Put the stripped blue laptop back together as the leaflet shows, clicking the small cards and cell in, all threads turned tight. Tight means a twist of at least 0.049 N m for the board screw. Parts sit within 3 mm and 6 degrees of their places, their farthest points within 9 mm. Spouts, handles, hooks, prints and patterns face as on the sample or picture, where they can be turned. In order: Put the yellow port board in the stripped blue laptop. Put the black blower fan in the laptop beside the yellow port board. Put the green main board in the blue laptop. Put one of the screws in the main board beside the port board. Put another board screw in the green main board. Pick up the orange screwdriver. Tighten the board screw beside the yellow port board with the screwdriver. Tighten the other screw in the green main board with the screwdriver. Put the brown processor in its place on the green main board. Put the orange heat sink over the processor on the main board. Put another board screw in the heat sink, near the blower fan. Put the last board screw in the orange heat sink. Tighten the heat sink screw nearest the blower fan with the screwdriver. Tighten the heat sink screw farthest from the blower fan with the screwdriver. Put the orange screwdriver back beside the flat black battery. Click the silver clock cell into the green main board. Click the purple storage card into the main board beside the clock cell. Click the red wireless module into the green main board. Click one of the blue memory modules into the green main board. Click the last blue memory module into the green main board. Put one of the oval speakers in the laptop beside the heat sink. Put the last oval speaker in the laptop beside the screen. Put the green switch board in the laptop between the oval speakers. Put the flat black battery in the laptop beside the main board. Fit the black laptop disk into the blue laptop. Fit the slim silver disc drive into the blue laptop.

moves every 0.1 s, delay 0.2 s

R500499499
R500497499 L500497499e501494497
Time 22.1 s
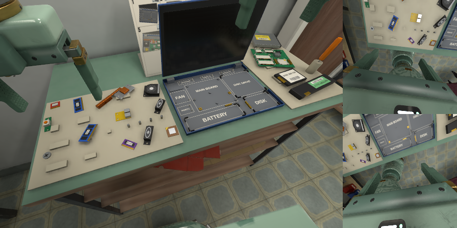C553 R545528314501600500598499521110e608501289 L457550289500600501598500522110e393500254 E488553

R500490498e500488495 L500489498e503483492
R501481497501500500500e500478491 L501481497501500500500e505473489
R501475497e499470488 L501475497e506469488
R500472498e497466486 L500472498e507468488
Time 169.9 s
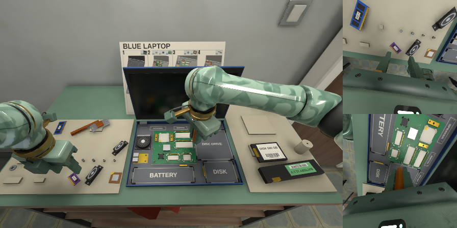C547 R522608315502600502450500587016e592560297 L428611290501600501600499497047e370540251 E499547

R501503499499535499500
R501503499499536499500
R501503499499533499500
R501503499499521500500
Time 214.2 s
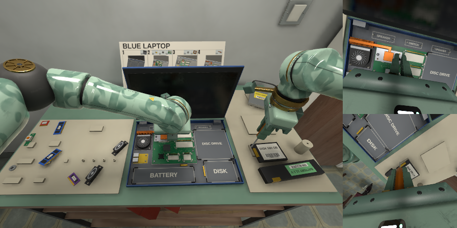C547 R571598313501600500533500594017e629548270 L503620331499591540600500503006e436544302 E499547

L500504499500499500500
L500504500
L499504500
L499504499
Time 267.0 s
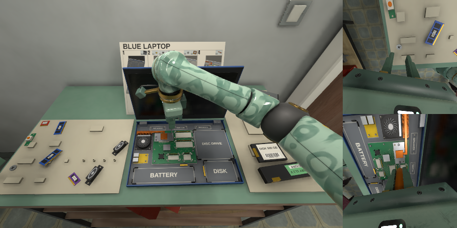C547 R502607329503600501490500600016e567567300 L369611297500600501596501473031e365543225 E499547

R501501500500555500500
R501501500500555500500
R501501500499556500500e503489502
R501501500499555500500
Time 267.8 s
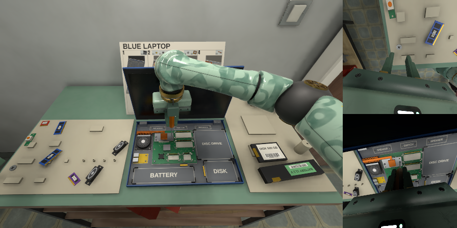C547 R503607330501600499600499501016e570555303 L369611297500600501596501473031e365543225 E499547

R501501499500555500500
R501501499499551500500
R500501499499532500500
R500501499500512500500
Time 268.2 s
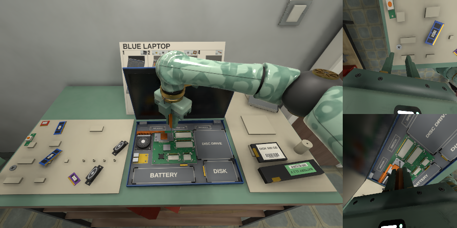C547 R503607330501600500569500427016e572549304 L369611297500600501596501473031e365543225 E499547

hold
hold
hold
R500497500500494500500
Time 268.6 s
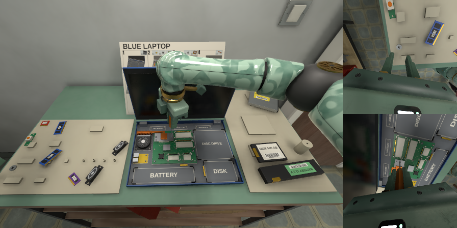C547 R503607330501600501544500410016e572546304 L369611297500600501596501473031e365543225 E499547

R500494500500486500500
R500494500500470500500
R500497500500455500500
R499499500500448500500e497517499
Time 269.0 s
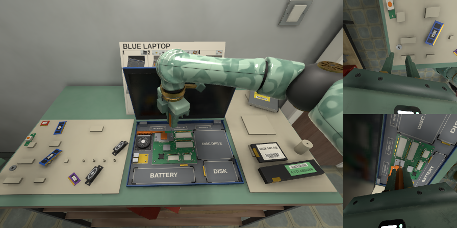C547 R503605330501600500557500418016e572546304 L369611297500600501596501473031e365543225 E499547

R499500500500447500500
R500500500500447500500
R500499500500447500500
R499500499500447500500
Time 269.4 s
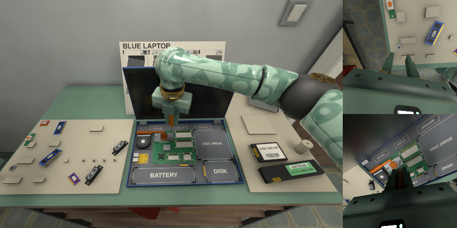C547 R503605329501600499596499471016e571552303 L369611297500600501596501473031e365543225 E499547

R499500499501446500500e495516497
R499500499501446500500
R500499499500446500500
R500500499500447499500e496514496
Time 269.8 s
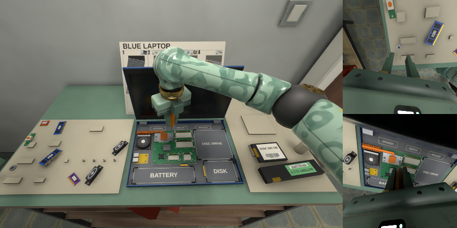C547 R502605329502600499582499558016e570558303 L369611297500600501596501473031e365543225 E499547

R500500499500447500500
R500500499500448500500
R500499499500447500500e494515495
R500500499501447500500
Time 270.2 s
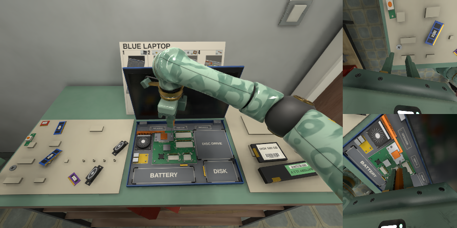C547 R502605329502600500525500597016e568564301 L369611297500600501596501473031e365543225 E499547

R500502499501450500500
R500504499500469500500e499505498
R500506499500493500500e502500500
R501503500500522500500e504494503
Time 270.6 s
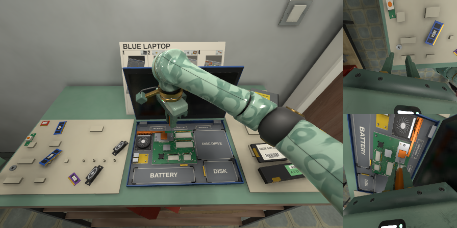C547 R502606329502600501444501583016e565570299 L369611297500600501596501473031e365543225 E499547

R500503500500544500500
R500501501500553500500
R500501501500555500500e504487504
R501501501500556500500
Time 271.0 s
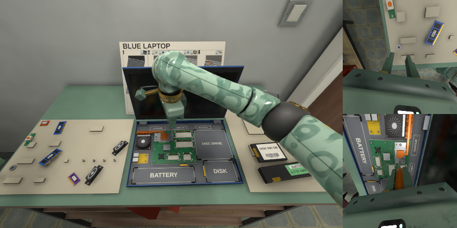C547 R502607329503600501480500598016e567567300 L369611297500600501596501473031e365543225 E499547

R501501500500556500500
R501501500500555500500e504488503
R501501500500555500500
R501501500499555500500
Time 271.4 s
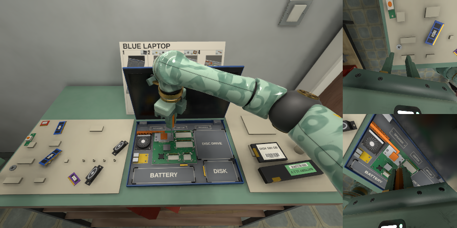C547 R502607329502600500559499581016e569561302 L369611297500600501596501473031e365543225 E499547

R501501500499555500500
R501501499500555500500e503489501
R501501499500555500500
R501501499500555500500
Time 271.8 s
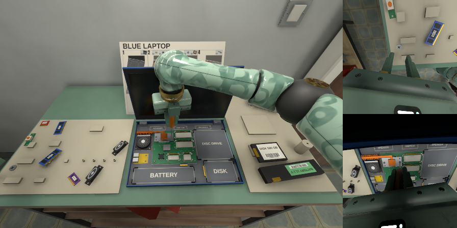C547 R503607330502600499599498511016e570555303 L369611297500600501596501473031e365543225 E499547

R501501499500555500500
R501501499499555500500
R501501499499551500500e501491501
R500501499500532500500
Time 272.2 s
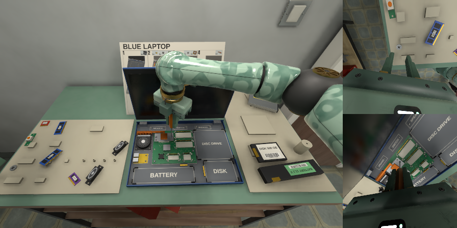C547 R503607330501600500575500434016e571549304 L369611297500600501596501473031e365543226 E499547

hold
hold
hold
R500497500500495500500
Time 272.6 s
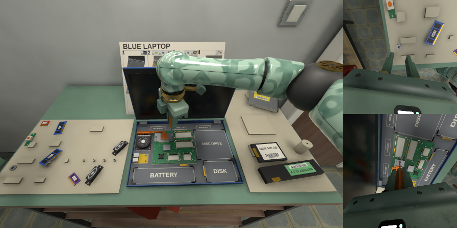C547 R503607330501600500545500411016e572546304 L369611297500600501596501473031e365543225 E499547

R500494500500487500500
R500494500500470500500
R500497500500455500500
R500499500500448500500
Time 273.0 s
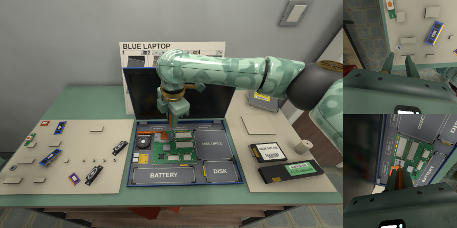C547 R503606330501600500557500418016e572546304 L369611297500600501596501473031e365543225 E499547

R500500500500447500500
R499500500500447500500e497517498
R499499500500447500500
R500500500500446500500
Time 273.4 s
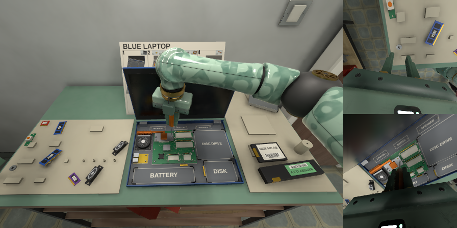C547 R503605330501600499596499471016e571550304 L369611297500600501596501473031e365543225 E499547

R500500499501447500500
R499500498501446500500e496515497
R499499499500446500500
R500500499500447499500
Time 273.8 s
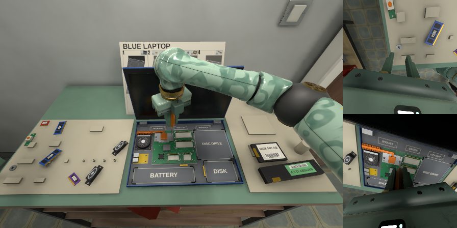C547 R503605330502600500582499557016e570557303 L369611297500600501596501473031e365543225 E499547

R500500499500447500500e495515497
R500500499500447500500
R500500499501446500500
R500500499501447500500e495515495
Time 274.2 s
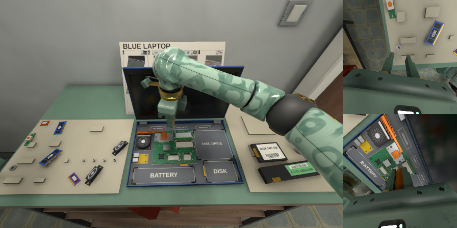C547 R502605329502600500525500597016e568563301 L369611297500600501596501473031e365543225 E499547

R500501499500450500500
R501504499500470500500
R500506500500493500500
R500504500500521500500
